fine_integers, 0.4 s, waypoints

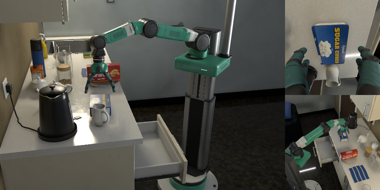R 698 -271 1019, 15 13 -98, -63 77 1, 126, tips 18 -74 146, 18 74 147, -18 74 147, -18 -74 147. Camera 1835 706 1654, -77 -48 -41, -53 85 1
69834,-27093,101911,-9947,27821,1112,12610,1842,-7394,14644,1842,7392,14674,-1842,7389,14676,-1842,-7418,14655

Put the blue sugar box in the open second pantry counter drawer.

71087,-26152,101113,-10009,27744,1099,12610,1842,-7395,14708,1842,7383,14680,-1842,7381,14682,-1842,-7382,14703
